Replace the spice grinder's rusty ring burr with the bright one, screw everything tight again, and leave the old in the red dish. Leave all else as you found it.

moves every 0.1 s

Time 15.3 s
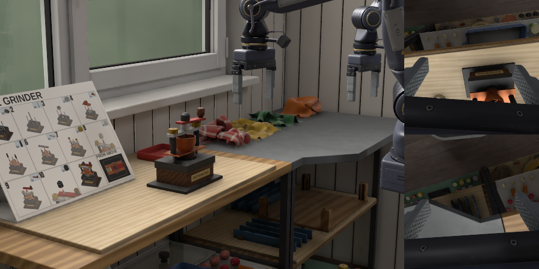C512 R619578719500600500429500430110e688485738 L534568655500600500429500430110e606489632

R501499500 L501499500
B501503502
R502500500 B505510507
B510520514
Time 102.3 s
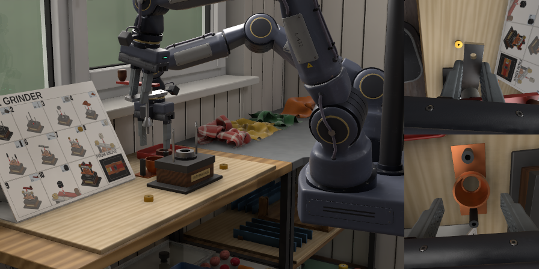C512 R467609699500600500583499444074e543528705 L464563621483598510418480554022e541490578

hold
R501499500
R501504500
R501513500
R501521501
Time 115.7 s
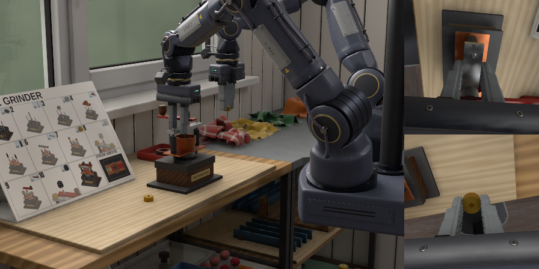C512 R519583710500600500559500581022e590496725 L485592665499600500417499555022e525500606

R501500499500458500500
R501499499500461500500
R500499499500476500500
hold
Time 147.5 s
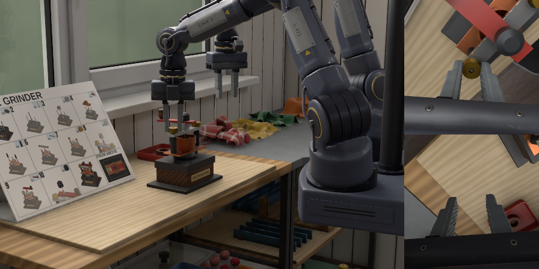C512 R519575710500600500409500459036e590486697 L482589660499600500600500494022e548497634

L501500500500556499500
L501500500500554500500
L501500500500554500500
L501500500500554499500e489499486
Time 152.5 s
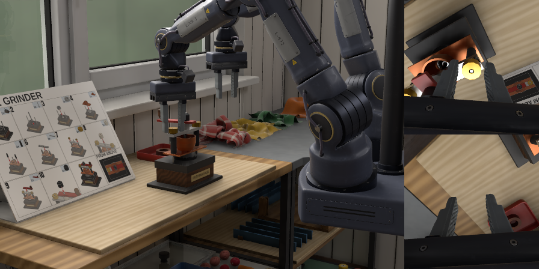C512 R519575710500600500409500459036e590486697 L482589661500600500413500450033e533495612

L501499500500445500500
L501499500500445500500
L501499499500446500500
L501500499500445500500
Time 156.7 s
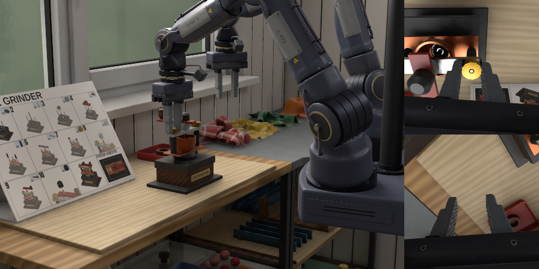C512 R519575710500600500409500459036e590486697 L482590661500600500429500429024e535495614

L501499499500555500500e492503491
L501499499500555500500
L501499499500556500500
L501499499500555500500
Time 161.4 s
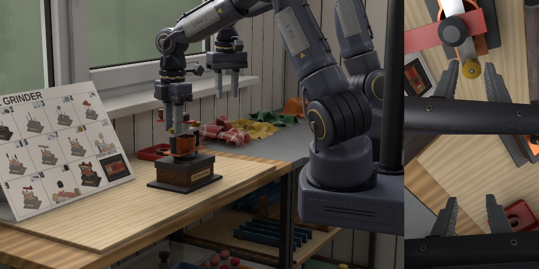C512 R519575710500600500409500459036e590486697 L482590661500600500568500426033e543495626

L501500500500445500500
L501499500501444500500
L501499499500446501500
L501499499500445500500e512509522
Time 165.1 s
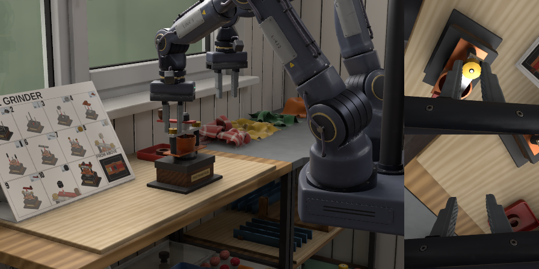C512 R519575710500600500409500459036e590486697 L482590661500600500403500524022e529497608

L501500499500555500500
L501499499500555500500
L501499499500555500500
L501499499500554500500
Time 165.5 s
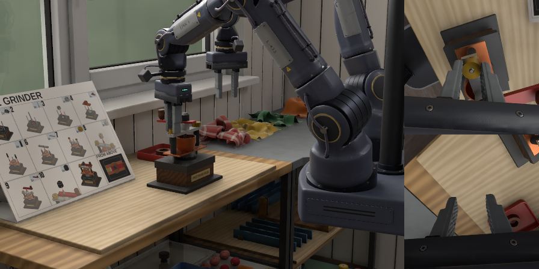C512 R519575710500600500409500459036e590486697 L482590661500600500452500588022e525499603

L501499499500555500500
L501499499500555500500
L501499499500556500500
L501499499500556500500e493506494
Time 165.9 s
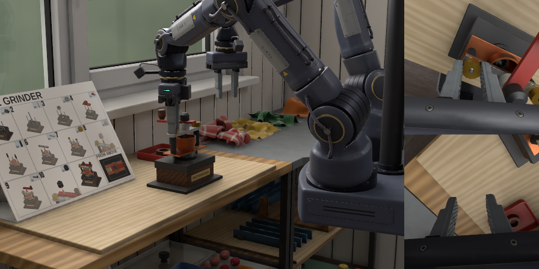C512 R519575710500600500409500459036e590486697 L482590661500600500533500594022e521501599

L501499500500552500500
L501499500500533500500
hold
hold
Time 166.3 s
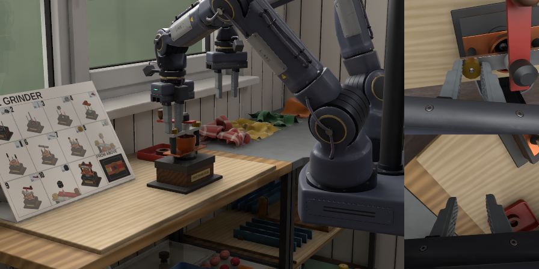C512 R519575710500600500409500459036e590486697 L482590661500600500573500568023e520503598

hold
L501500500500502500510
hold
hold
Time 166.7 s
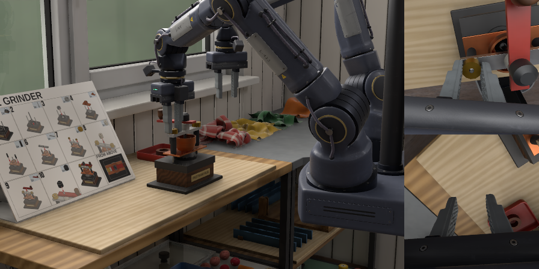C512 R519575710500600500409500459036e590486697 L482590661500600500574500568027e519503598

hold
hold
L501499499
hold
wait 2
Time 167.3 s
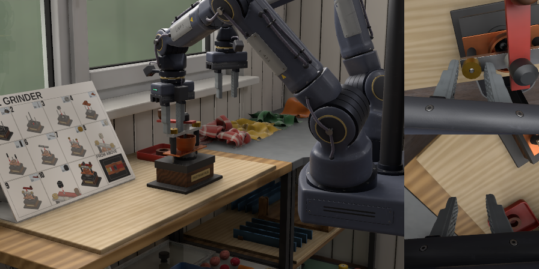C512 R519575710500600500409500459036e590486697 L482590661500600500574500567033e519503598

R492499494 L501489500500500501527
R482498488 L501478500
R471498482 L500471499
R464498478 L500470498500499499500
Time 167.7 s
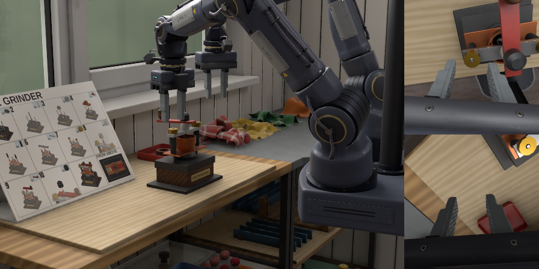C512 R509574704501600500409501459036e584488694 L482580660500600500574500567048e522501596

R462498476e467514482 L498474491500496499500
R461497475500499501500 L495481482500493500500
R459497474 L491488470500489500500
R460497476 L488494462500485500500
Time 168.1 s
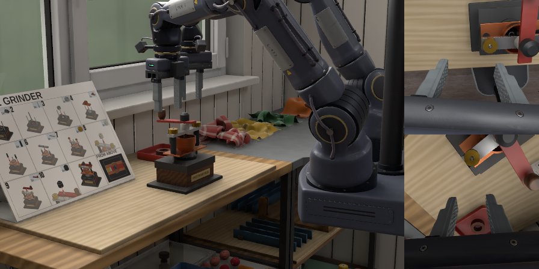C512 R491573693500600500409501458036e569495686 L479573651500600500565500576060e525498591

R461497475 L486496458500483500500
R462497476 L486496456500483500500
R468498480 L486496455500483500500
R477499486 L486496458500484500500
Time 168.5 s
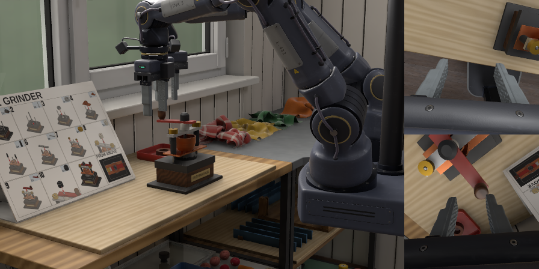C512 R475572683500600500409501458036e555507681 L472572631500600501543499590060e530496582

R488499493 L488496463499485500500
L492497473499489500500
L496497485500494501500
R502499500 L499499495500498501500
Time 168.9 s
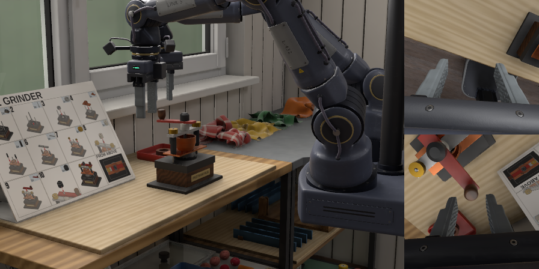C512 R473572682500600500409500458036e552510680 L468571621500600501530499595060e532495578

R501499500 L501499500
hold
hold
hold
R502499501
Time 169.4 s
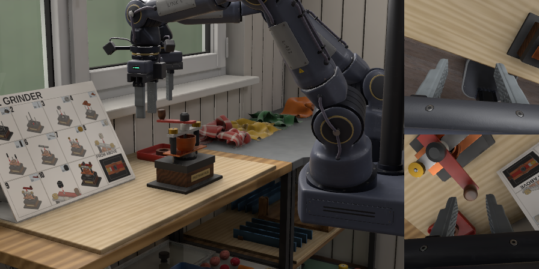C512 R473572682500600500409500458036e552510680 L468571621500600500530500595060e532495578

R503499502 L502499502
hold
hold
hold
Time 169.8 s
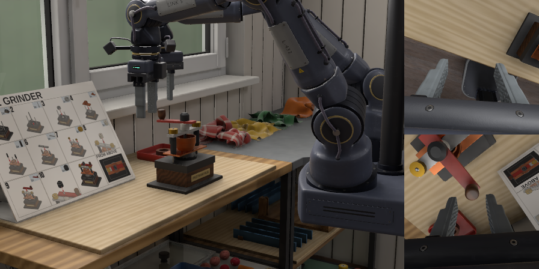C512 R474572682500600500409500458036e552510680 L469571622500600500530500595060e532495578

R501508500
R501517501
R501521501
R501520501500500500488
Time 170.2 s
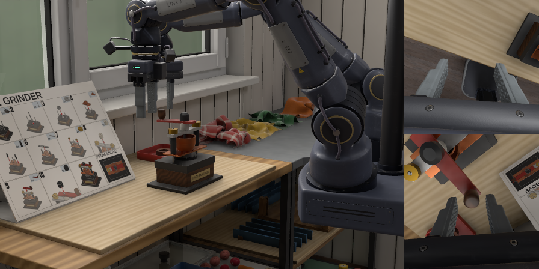C512 R473580682500600500409500458036e552511680 L469571622500600500530500595060e532495578

R504512504500502500500
R509504509500504500500
R515499514500508501500
R521498516500511500500
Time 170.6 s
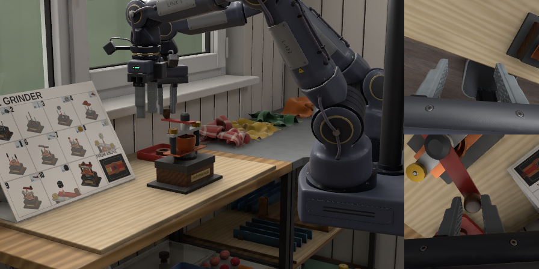C512 R478582687500600500406500467025e554508681 L469571622500600500530500595060e532495578

R526498515500512500500
R529499512500512500500
R531499507500513500500
R531499502500513500500
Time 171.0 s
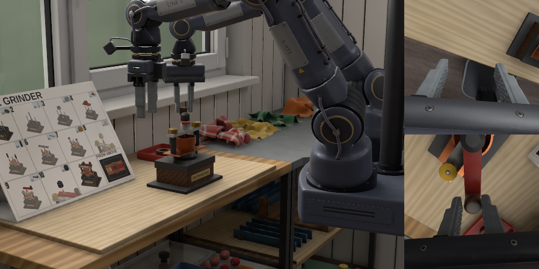C512 R490582691500600500401500485024e563499683 L469571622500600500530500595060e532495578

R530499497500512500500
R527499493500511500500
R519499493500508500500
R512500495500505500500
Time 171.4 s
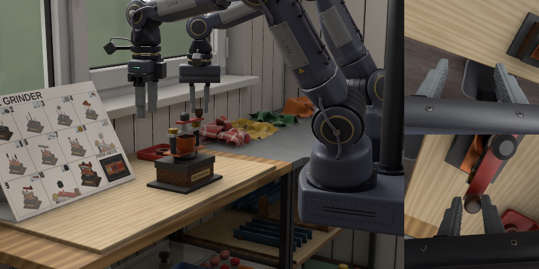C512 R500582688499600500400499500025e572493681 L469571622500600500530500595060e532495578

R506500498
R503499500500501499500
hold
hold
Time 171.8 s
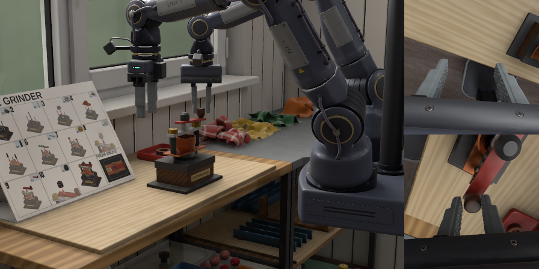C512 R501582688500600500400500502024e573493681 L469571622500600500530500595060e532495578

R503489501500500501536
R505479504
R512479510
R520486517e516491507
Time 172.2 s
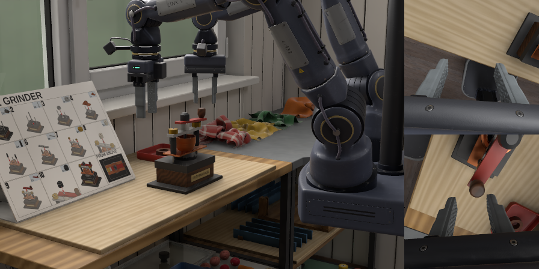C512 R504575691499600500400499502046e577491682 L469571622500600500530500595060e532495578

R529491525
R536494530
R539495533
R539494533
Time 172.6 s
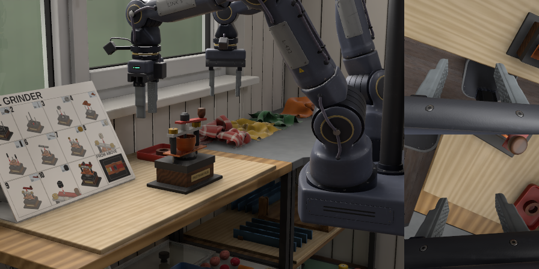C512 R519572704499600500400499501060e590485690 L469571622500600500530500595060e532495578

R532495527500500499500
R524497520
R513498511
hold
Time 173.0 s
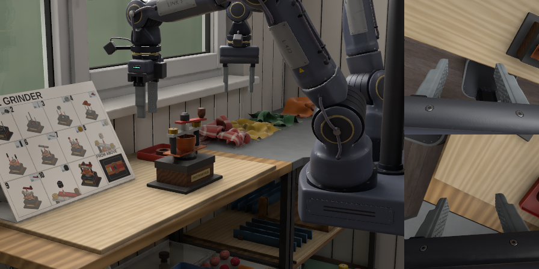C512 R528571712500600500400500501060e599484695 L469571622500600500530500595060e532495578

hold
hold
hold
hold
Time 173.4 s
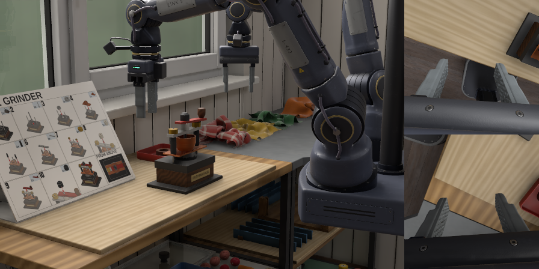C512 R527571712500600500400500501060e599484695 L469571622500600500530500595060e532495578

hold
hold
hold
hold
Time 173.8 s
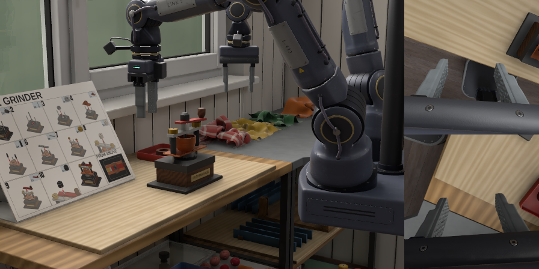C512 R527571712500600500400500501060e599484695 L469571622500600500530500595060e532495578

done
